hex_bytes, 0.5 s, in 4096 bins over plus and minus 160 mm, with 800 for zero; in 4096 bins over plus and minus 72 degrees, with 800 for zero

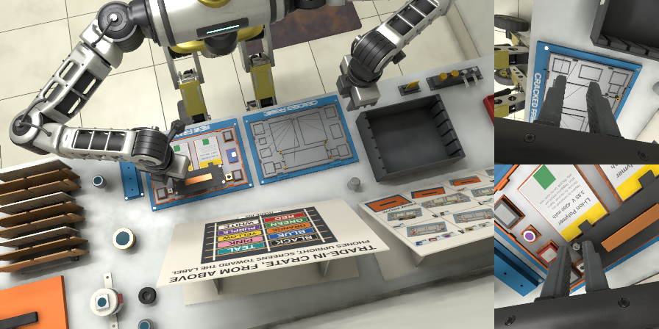R -207 955 264, 0 100 0, 98 0 -22, 15. L 225 878 426, 0 100 0, 24 0 -97, 25. Base. Camera 989, -2 96 29, 100 2 0

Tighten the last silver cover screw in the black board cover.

79E81E7F98017FC14EDC8800800800800800800C5F800800800
